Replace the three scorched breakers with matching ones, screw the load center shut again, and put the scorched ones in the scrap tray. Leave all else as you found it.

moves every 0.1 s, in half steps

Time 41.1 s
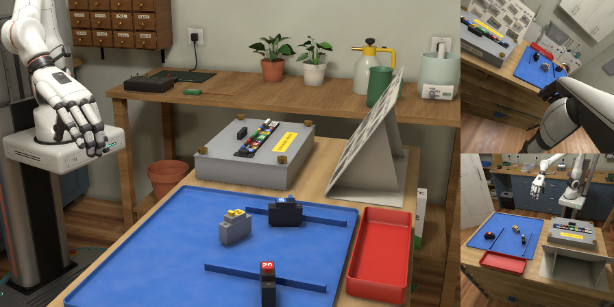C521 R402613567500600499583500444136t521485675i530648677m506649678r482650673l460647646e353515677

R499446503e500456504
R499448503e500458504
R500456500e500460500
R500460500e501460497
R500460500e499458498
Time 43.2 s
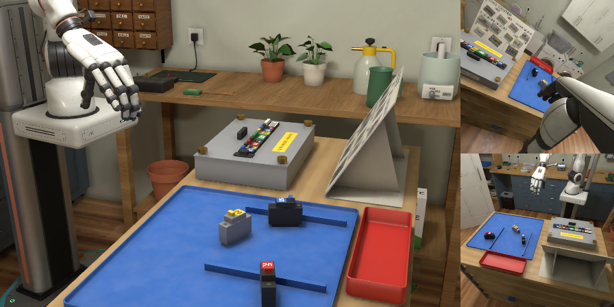C521 R428591565501600499587499451136t521484675i530648677m506649678r482650673l460647646e371491671

B561511538
B560511537
B556511534
B549510530
B539507524
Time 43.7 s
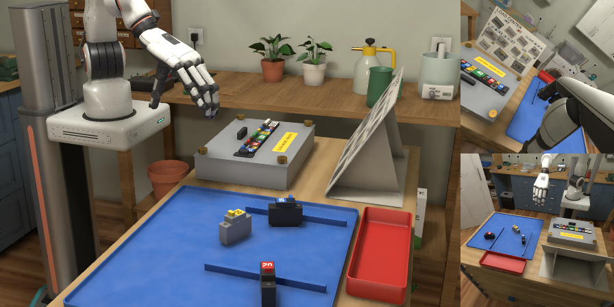C521 R473591566500600500593500463136t521484675i530648677m506649678r482650673l460647646e401491663

B528504518
B514502509
R494498501
hold
hold
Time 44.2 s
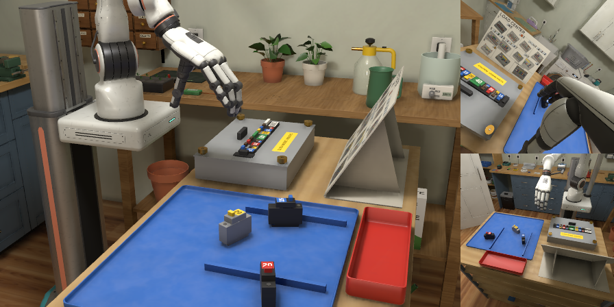C521 R483591568500600499594500466136t521484675i530648677m506649678r482650673l460647646e409491663

hold
hold
hold
hold
E490507
E464522
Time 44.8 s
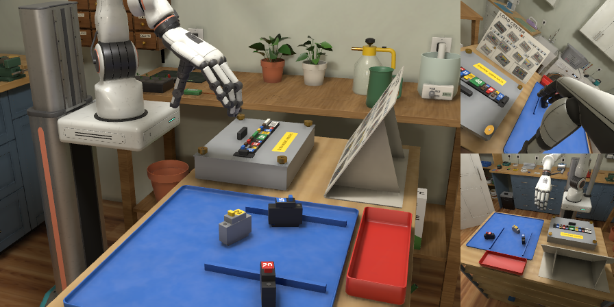C521 R483591568500600499594500466136t521484675i530648677m506649678r482650673l460647646e409491662

E433542
E410556
E407558
E426547
hold
